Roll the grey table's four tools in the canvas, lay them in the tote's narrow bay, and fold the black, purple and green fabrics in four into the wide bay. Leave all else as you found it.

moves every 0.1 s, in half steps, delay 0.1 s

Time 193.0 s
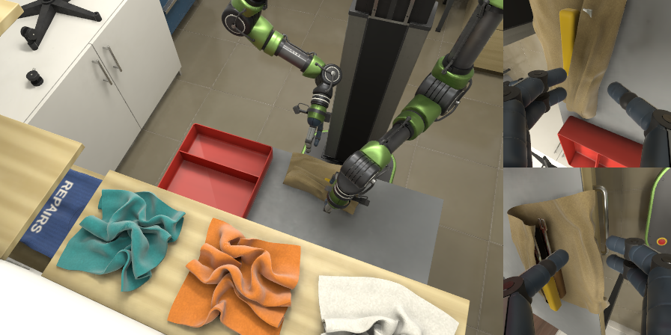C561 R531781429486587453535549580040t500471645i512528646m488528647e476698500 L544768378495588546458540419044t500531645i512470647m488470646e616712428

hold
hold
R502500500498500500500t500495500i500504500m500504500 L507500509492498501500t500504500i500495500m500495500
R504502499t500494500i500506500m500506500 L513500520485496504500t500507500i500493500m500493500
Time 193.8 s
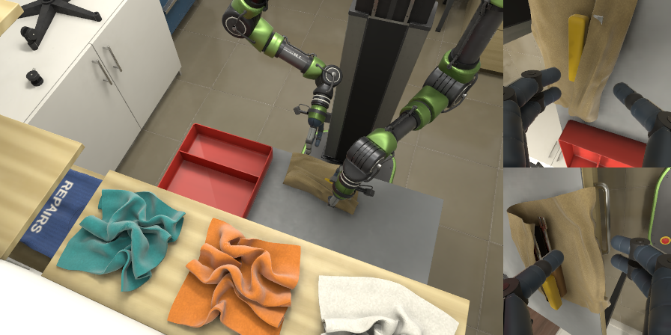C561 R532781429486586450535551579051t500466645i512533646m488534647e477699498 L547768383490594533459527413057t500538645i512464646m488464646e623714435

R509508493492500499500 L531498549464492509500
R507510495494500499500 L531500549464492509500
R507512495494500499500 L529502549464492509500
R507512495494500501500 L529506549464494509500
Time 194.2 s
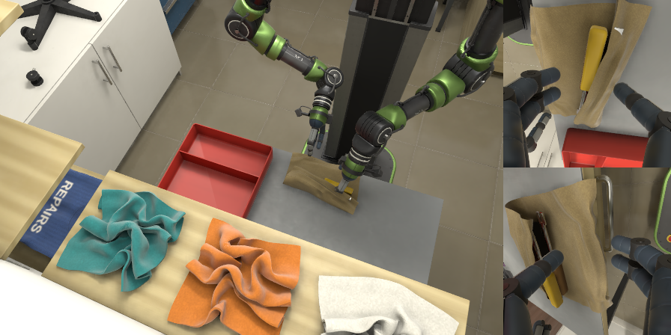C561 R533783428486584447535554576051t500465645i512534646m488534647e478700496 L553768391484598511463505407057t500538645i512464646m488464646e639713447

R507512495 L529510547464494509500
R505514497496500501500 L527514547464494509500
R505514497 L528516545464494509500
R505514497496500499500 L526520544464494509500
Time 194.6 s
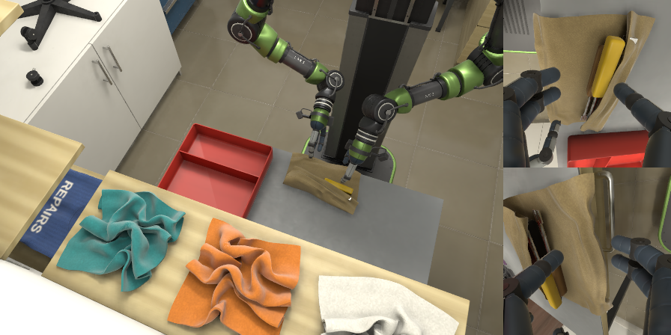C561 R534785427486582444534557575051t500465645i512534646m488534647e480701495 L558770399479597489467482407057t500538645i512464646m488464646e655709449

R505512497496500499500 L526522542464494509500
R505514497496500501500 L524524542464496509500
R505514497 L522528542466496511500
R502514498498500502500 L522534542466496511500
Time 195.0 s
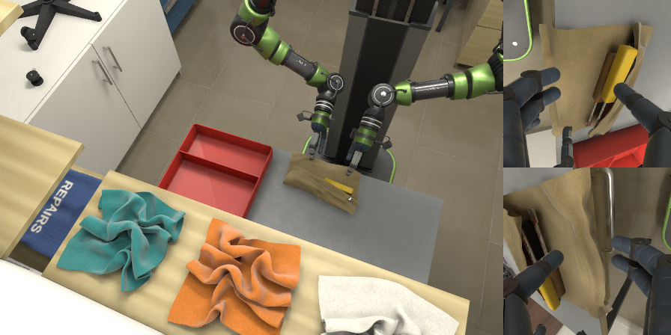C561 R534788426486580442534559573051t500465645i512534646m488534647e482703493 L562774406474591467472461413057t500538645i512464646m488464646e664706440

R504514499496500499500 L519546535468496509500
R502514498 L514558528473496508500
R505514497496500499500 L509568520481496505500
R502514498 L506570513487498504500
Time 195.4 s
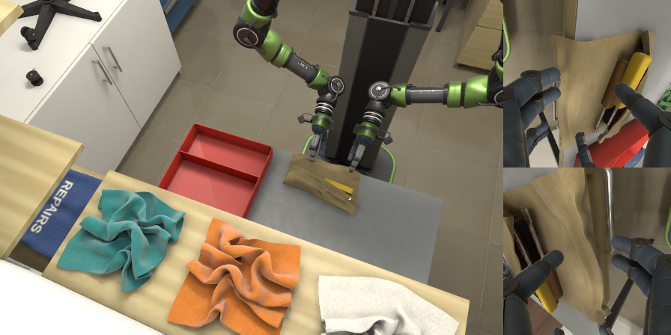C561 R535790425486579441534560572051t500465645i512534646m488534647e484704492 L565783412470581450477443421057t500538645i512464646m488464646e660707429

R504510499 L505558509493498503500
R502508498 L503544505496500501500
R501504496 L500526500
R499502494 L499512494
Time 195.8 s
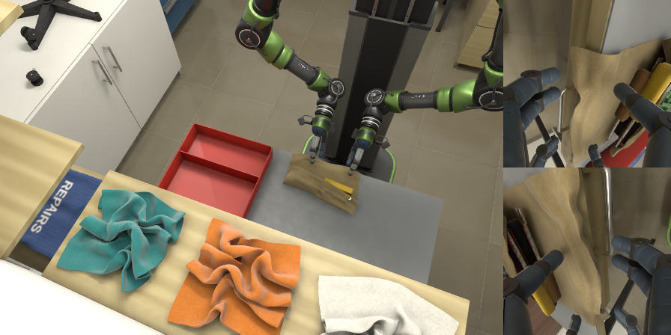C561 R535792425486579440534561572051t500465645i512534646m488534647e486705492 L566792413469578446479439424057t500538645i512464646m488464646e652710428

R496500489 L496502489
R494500487 L496500485
R494500485 L494500483
R494500485 L494500483
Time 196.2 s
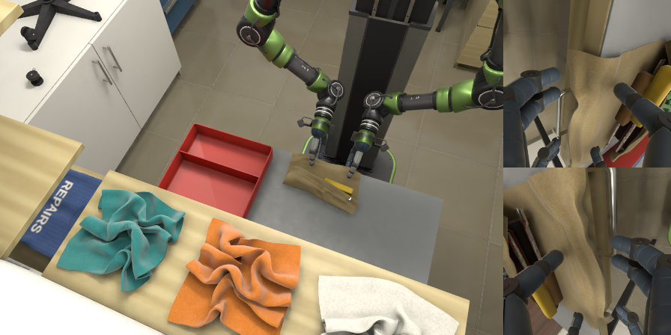C561 R535793423486579440534561572051t500465645i512534646m488534647e487705494 L565793411469578446478439424057t500538645i512464646m488464646e651710430

R494500483 L494500483
R494500483498500500500 L494500485
R496500487 L496500487
R497500492 L498500490
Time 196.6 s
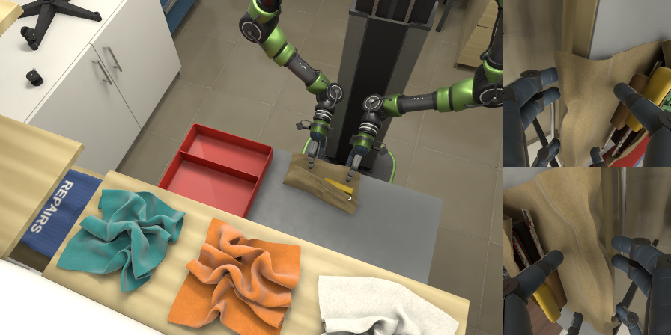C561 R533793420486579440534561571051t500465645i512534646m488534647e489705498 L564793408469578446478439424057t500538645i512464646m488464646e652710432

hold
hold
hold
R504494499m500499500 L500492502
R508490499t500504500i500497500m500497500 L499486504t500496500i500503500m500503500
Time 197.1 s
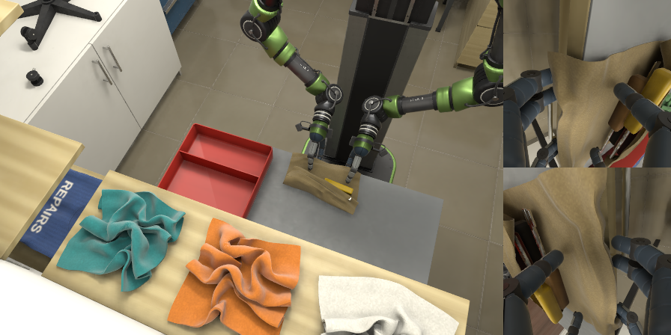C561 R533793419486578439534561571051t500465645i512534646m488534647e490705500 L563793407469578446478439424057t500538645i512464646m488464646e652710433

R510486499t500503500m500496500 L501482504t500497500
R512484502i500498500m500498500 L501482504i500502500m500502500
R508484501t500506499i500495499m500495499 L501482506t500495500i500505500m500504500
R506484503t500505500i500495500m500495500 L501480506i500505500m500505500
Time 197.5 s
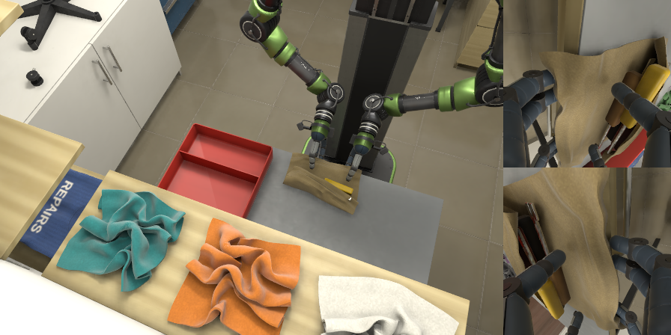C561 R535791419486578439534561571046t500468645i512532646m488531647e490705499 L563791407469578446478439424053t500535645i512466647m488466646e654710432

R503486505 L503480507t500495500i500505500
R503484505t500501500i500499500m500499500 L503482505t500495500i500505500m500505500
R503482505t500505499i500497499m500496499 L501482504t500495500i500505500m500504500
R502482502t500504500i500496500m500495500 L501482504t500495500i500505500m500504500
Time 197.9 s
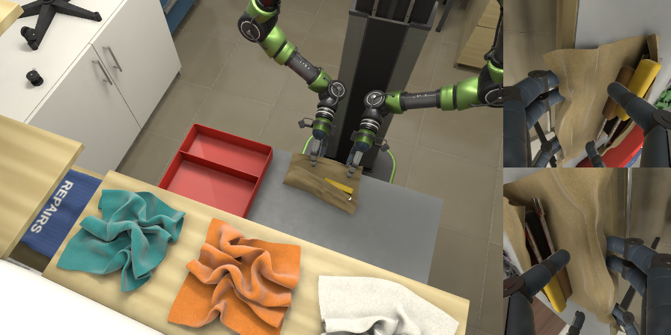C561 R535788419486578440534561571037t500473645i512527646m488527647e488704499 L564788408469578446478439424042t500530645i512471647m488470646e655709431

R502484502 L499484504t500496500i500505500m500504500
R500488502t500503501i500497501m500496501 L500488502t500495500i500505500m500504500
R500490500i500496500m500497500 L500492500i500504500m500504500
R500494498t500501500i500499500 L500494500i500503500m500504500
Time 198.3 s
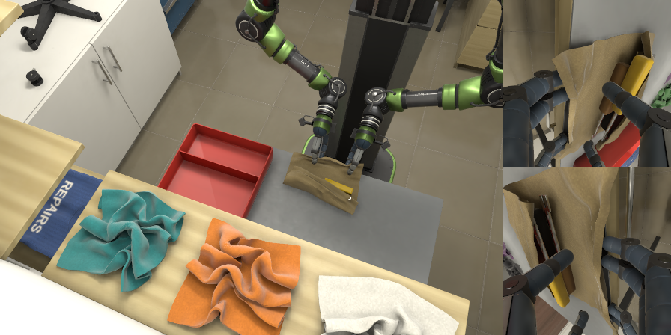C561 R535785420486578439535561571029t500477645i512524646m488522647e487704499 L564785409469578446478439424032t500525645i512476647m488475646e656709430

Rt500505498i500496499m500495498 Lt500497500i500503500m500502500
Rt500501500i500499500m500499500 Lt500499500i500501500m500502500
Rt500504499i500497499m500497499 Lt500497500i500502500
Rt500498501i500501501m500501501 Lt500499500i500502500m500502500
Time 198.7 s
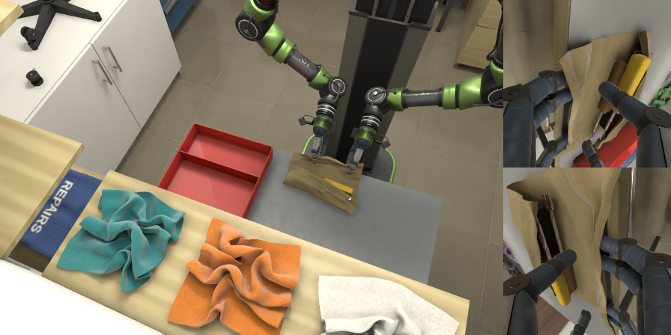C561 R535785419486578440534561571021t500481645i512520646m488519646e487703499 L564784409469578446478439424024t500520645i512480647m488479646e656709430

R500500500t500502500i500498500m500498500 Lt500498500m500501500
Rt500500501m500500501 L500500500t500495498i500504499m500504499
Rt500502500i500499500m500499500 Lt500499500i500501500m500500501
Rt500505499i500496499m500496499 Lt500497499i500503499m500502499
Rt500499500i500499500m500499500 Lt500502501i500499500m500500501
Rt500500501 L502500500t500501500i500500501
R502502502t500503500i500498500m500498500 L502502502t500498500i500502500m500502500
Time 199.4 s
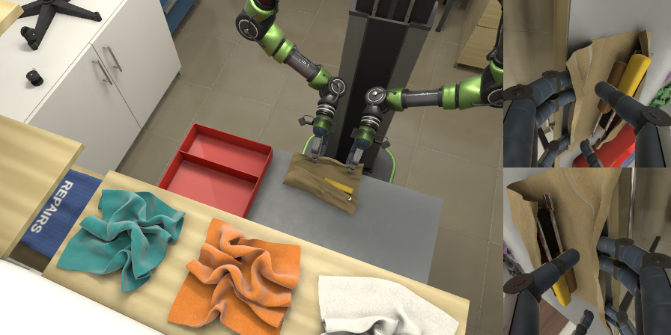C561 R535785419486578439534561571017t500483645i512518646m488516646e487704499 L564784409469578446478439424018t500517645i512483646m488481646e656709430

Rt500501500i500501500m500499500 Lt500501500i500499500m500501500
Rt500504498i500497499m500496499 Lt500497499i500502499m500503499
Rt500499500i500499500m500500501 Lt500500501i500500501m500502500
Ri500499501 L500500500t500498500i500502500
Lt500496499i500504499m500503499
Rm500501500 Lt500501500i500501500m500501500
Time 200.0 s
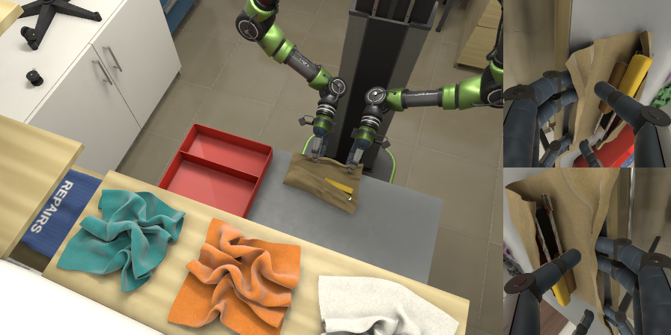C561 R536785419486578439534561571014t500484645i512516646m488515647e487704499 L564785409469578446478439424016t500516645i512484647m488484646e656709430

Lt500502501i500499500
Lm500499501
hold
hold
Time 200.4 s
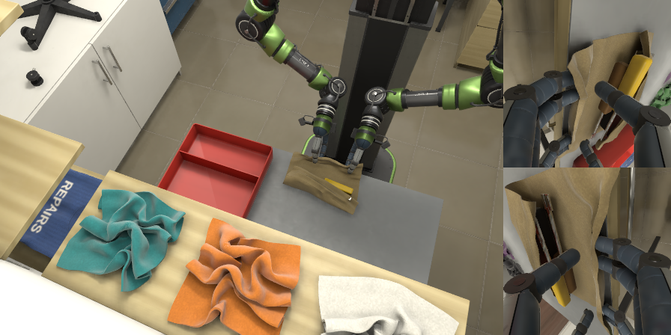C561 R536785419486578439534561571016t500484645i512517647m488516647e487704499 L564785409469578446478439424016t500517646i512484646m488484647e656709430

R500500498504500499500 L500500498504500499500
R499500496510500498500 L499500496511500496500
R497500493517498494500 L499502494517502494500
R497500492521498493500 L497502492521502493500
R498500490524496491500 L497502492524502491500
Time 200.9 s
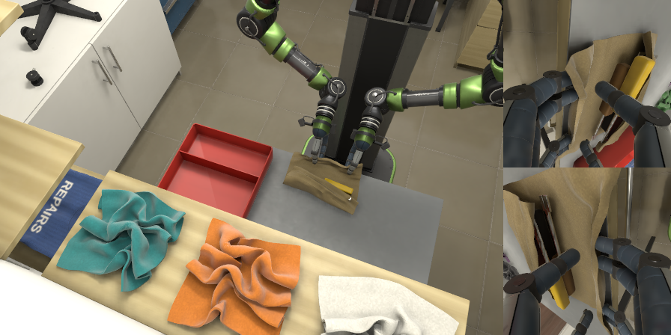C561 R535785419487582444535557574016t500484645i512516647m488516647e488703503 L563785408470582450477444421016t500517646i512484646m488484647e658708432

R498500490526498490500 L495500491524504491500
R498500490526498490500 L498500490525504492500
R498502490524498489500 L498500490525504492500
R498502490524496491500 L496500489525504492500
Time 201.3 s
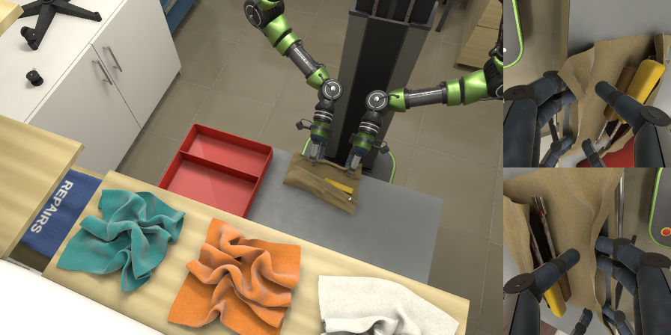C561 R535786417493590457537542583016t500484645i512516647m488516647e494703512 L563786407475590464472457414016t500517646i512484646m488484647e660708437

R498500490524496491500 L496500489524504491500
R497500492519496493500 L495500491519502493500
R497498492515498494500t500503501i500495500m500495500 L497500493515502494500t500496500i500503500m500505500
R498500498t500504501 Lt500495500i500504500
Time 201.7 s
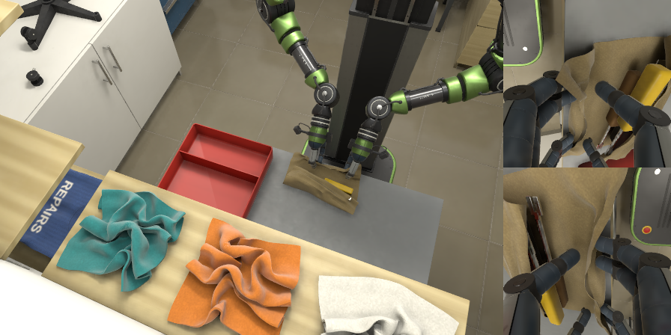C561 R534786416499595470537528588016t500484645i512516647m488516647e503703517 L562786405479595478469472409016t500517646i512484646m488484647e660708443

Rt500504500i500494500m500494500 L500500500t500495500i500504500m500506500
R501502504t500506500i500494500m500494500 L502500502t500495500i500504500m500506500
Rt500506500i500494500m500494500 L501502504t500495500i500504500m500506500
R501502504i500494500m500494500 L501502504t500495500i500504500m500506500
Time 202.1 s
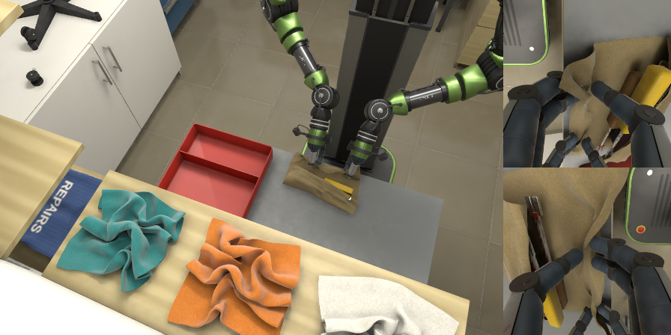C561 R534786415500596474537524590005t500488646i512511647m488510647e505704517 L562786405480596482468476409006t500512646i512488646m488490647e659708444

Rt500506500i500494500m500494500 L501502504t500495500i500504500m500506500
R501502504t500506500i500494500m500494500 L501500504t500495500i500505500m500506500
Rt500506499i500494499m500495499 Lt500494500i500505500m500506499
R501500504t500505498i500495498 L502500502i500505500m500505499
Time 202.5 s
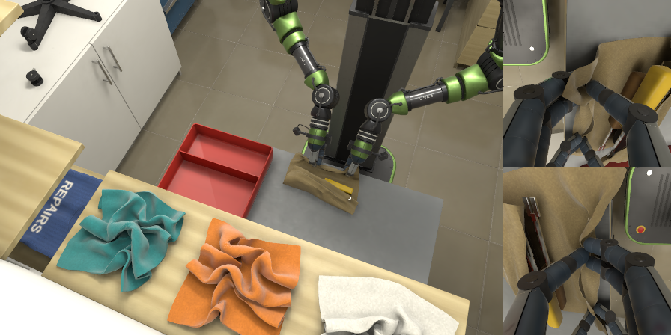C561 R534787416500596474537524589000t500494646i512505648m488504647e505704517 L562786406480596481468476409000t500507646i512492647m488495648e659708444

R502500502t500509496i500492497m500492497 Lt500495499i500505500
Rt500511495i500490496m500491496 Li500502499
Ri500491496m500491496 Lt500492497i500504498m500508497
Rt500510495 Lt500489495i500507497m500510496
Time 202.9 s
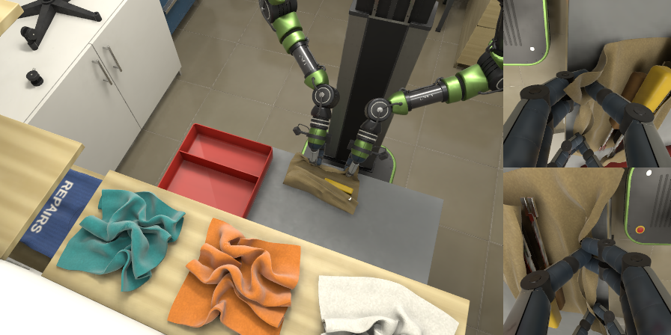C561 R534787416500596474537524590000t500496646i512503647m488503647e504703517 L562786406480596481468476409000t500506647i512495647m488495649e659708444

Lt500487494i500509496m500512495
hold
Li500508496
hold
hold
L498500500
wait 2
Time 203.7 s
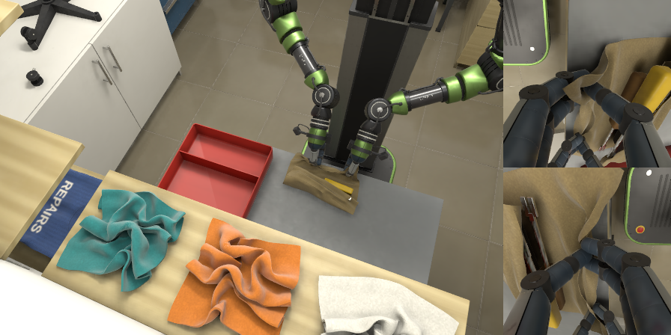C561 R535787416500596474537524590000t500496646i512502647m488503647e504703517 L562786406480596481468476409000t500505647i512495647m488496648e659708444

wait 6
R502496502500500498500t500506496i500495497m500495497 L502496500502500500500
R502492502502500498500t500493499i500508499m500508499 L502490500504500501500
R501488504t500479500i500520500m500520500 L500484498506500499500
R503486507504500499500t500475500i500525500m500525500 L501480496508500499500
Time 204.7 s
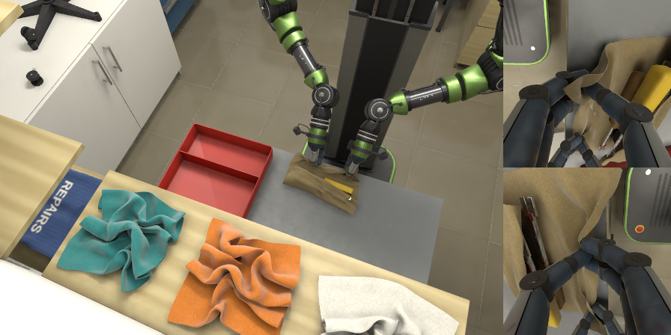C561 R535786417501597474538524590000t500495645i512503647m488503647e504703517 L562786406480596482468477408000t500505647i512495647m488496648e659708444

R503484507504498499500t500479500i500521500m500521500 L501478496510502499500
R501482504507498497500i500513500m500513500 L501478494510502499500
R500482502508498497500t500495500 L499478494510502499500
R498482502509500495500 L499478492510502499500
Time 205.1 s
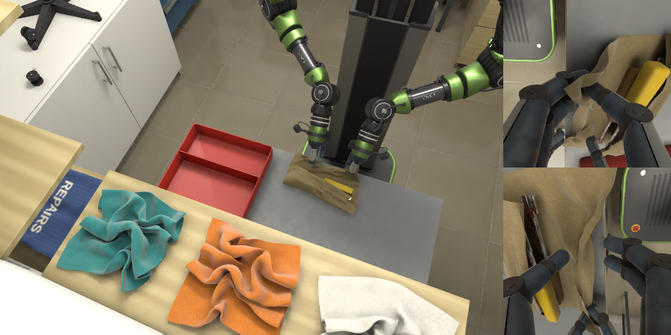C561 R535784418502597477537521590039t500471645i512527647m488527647e504703519 L562782405481597488467482407000t500505647i512495647m488496648e660708447

R498482498511500496500 L499478492508502499500
R498482498511500494500 L498476490508502499500
R499482496511498494500 L498478490508500499500
R497482495511498494500 L498478490510500501500
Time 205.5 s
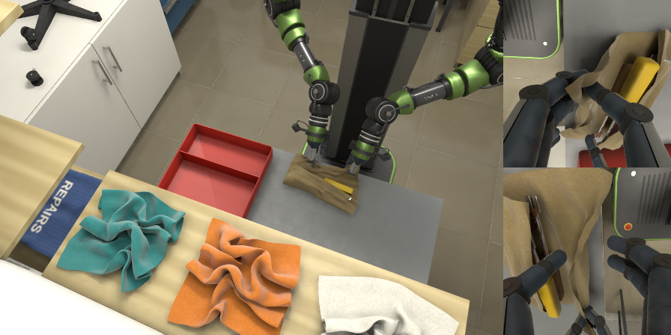C561 R535781418505598483537514592043t500469645i512530647m488530647e508703520 L562779404481598494466488407000t500505647i512495647m488496648e659708449

R497486495509498495500 L499482494508500501500
R499488496 L501486494506502501500
hold
hold
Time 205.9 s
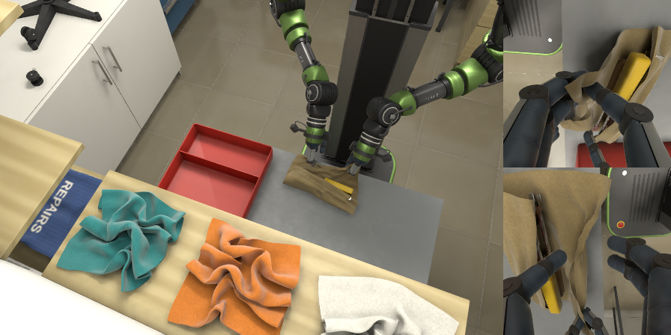C561 R534778417508599488537508593043t500469645i512530647m488530647e512704520 L562775402481598499465492406000t500505647i512495647m488496648e657708451

R500500500502500500500
hold
hold
hold
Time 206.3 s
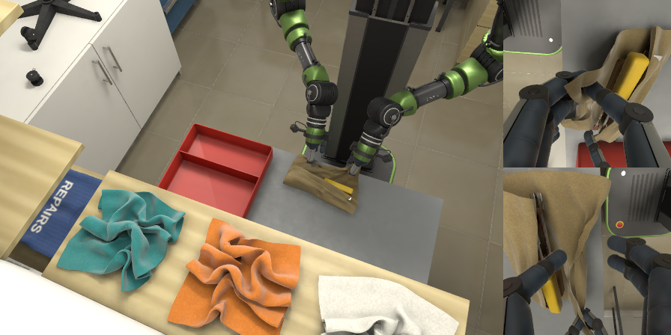C561 R534778417508599489537507593043t500469645i512530647m488530647e512704520 L562775402481598499465493407000t500505647i512495647m488496648e657708452

R503498496496500499500t500504500i500496500m500495500
R505498491490502501500t500505500i500495500
R506498485483502504500i500495500m500495500
R509500481481502505500t500502500i500499500m500499500
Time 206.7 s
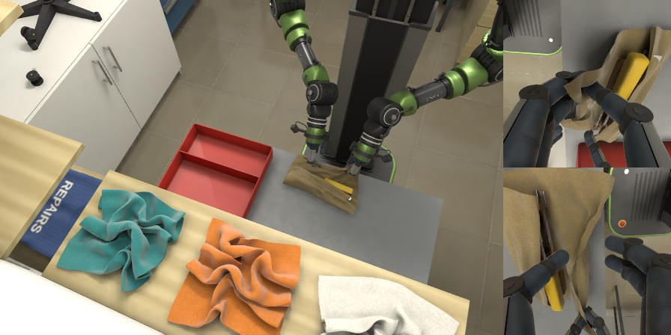C561 R535778416508599486537510592036t500473645i512526647m488526647e512704520 L562775402481598499465493407000t500505647i512495647m488496648e657708452

R507508483483502506500t500503499i500497499m500497499
R506516487485502504500t500502500i500498500m500498500
R503522492490502502500t500502500
R502526498t500505499i500496499m500496499
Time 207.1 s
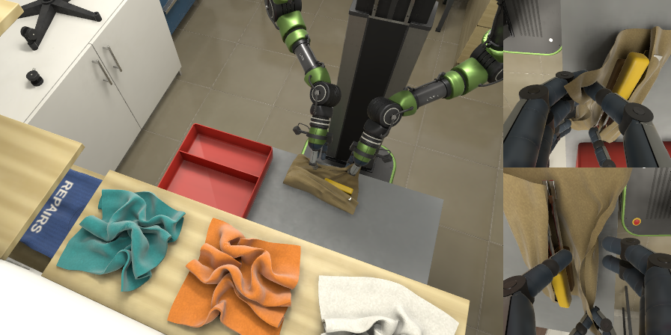C561 R536779412505597476538520590031t500475645i512524646m488523646e508704518 L562775402481598499465493407000t500505647i512495647m488496648e657708452

R502528500496500501500t500499500i500500501m500499500
R502526502496500501500t500500501i500500501
R502522502i500501501m500502501
R500516500t500503501i500495500m500497501
